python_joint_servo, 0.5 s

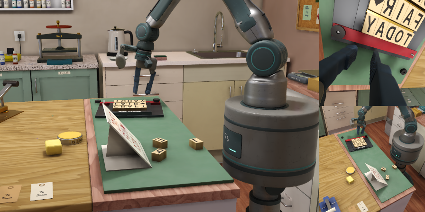R joints 45 28 112 11 31 46, 424 -364 74, 18 -4 -98, 97 -18 18, 34. Torso joints 221. Base. Camera 817 1267 429, -28 -93 -24, -96 29 0
arm.servo_j([0.793, 0.497, 1.962, 0.198, 0.536, 0.802])
arm.gripper.move(0.034)
torso.move(0.221)
base.move(0.000, 0.000, 0.000)

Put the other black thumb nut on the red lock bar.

arm.servo_j([0.759, 0.757, 1.457, 0.180, 0.935, -0.152])
